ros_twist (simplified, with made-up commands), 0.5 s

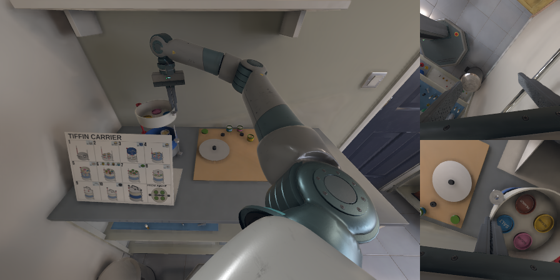R 675 -368 1123, -1 0 -100, 53 85 -1, 2. L 199 554 1193, 0 0 -100, 0 100 0, 128. Base. Head -45 41. Camera 114 -58 1463, 53 -53 -66, -70 -71 0

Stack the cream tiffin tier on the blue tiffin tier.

right_twist: {linear: {x: 0.012, y: 0.012, z: 0.000}, angular: {x: 0.00, y: 0.00, z: 0.08}}
right_gripper: {position: 0.000}
left_twist: {linear: {x: 0.000, y: 0.001, z: 0.000}, angular: {x: 0.00, y: 0.00, z: 0.00}}
left_gripper: {position: 0.128}
cmd_vel: {linear: {x: 0.000, y: 0.000}, angular: {z: 0.000}}
head: {pan: 0.00, tilt: 0.00}
